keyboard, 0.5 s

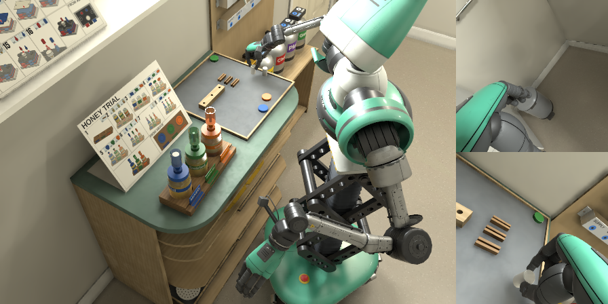R 105 1202 1591, -1 100 0, -77 -1 64, 8, tips 15 29 124, 16 60 126, 7 44 66, -10 41 58, -21 40 53. L 71 1113 551, 1 100 -1, 79 0 61, 96, tips 15 12 123, 21 -106 124, 4 -106 125, -12 -107 122, -28 -104 102. Base. Camera 2083, 0 74 67, 100 1 0

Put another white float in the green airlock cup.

R> a70 r61 s77 q10 x8 thumb 1 0 1 middle 0 1 -3 ring -1 1 -2 little 0 1 -2
